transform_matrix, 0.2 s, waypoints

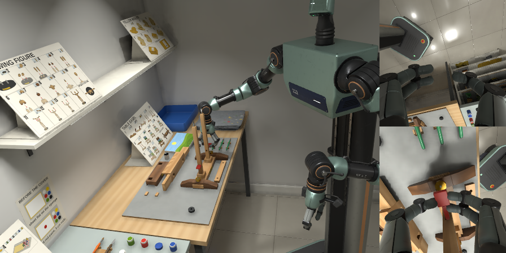R 383 -541 101, 3 5 -100, -68 73 2, 14, tips 0 -17 129, 12 15 130, -12 13 129. L 306 279 178, 7 -4 -100, 83 55 3, 32, tips 0 25 130, 12 -24 131, -12 -24 131. Base. Camera 843 981 992, -21 -88 -42, -94 30 -15
right matrix: -0.730 -0.682 0.026 0.383 -0.681 0.731 0.051 -0.541 -0.054 0.020 -0.998 0.101; gripper: 0.014; thumb: 0.000 -0.017 0.129; index: 0.012 0.015 0.130; middle: -0.012 0.013 0.129
left matrix: -0.552 0.831 0.065 0.306 0.831 0.555 -0.042 0.279 -0.071 0.031 -0.997 0.178; gripper: 0.032; thumb: 0.000 0.025 0.130; index: 0.012 -0.024 0.131; middle: -0.012 -0.024 0.131
base: 0.000 0.000 0.000

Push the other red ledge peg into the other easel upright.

right matrix: -0.731 -0.682 0.026 0.384 -0.681 0.731 0.051 -0.540 -0.054 0.020 -0.998 0.102; gripper: 0.000; thumb: 0.000 -0.010 0.126; index: 0.012 0.007 0.126; middle: -0.012 0.009 0.127
left thumb: 0.000 0.026 0.130
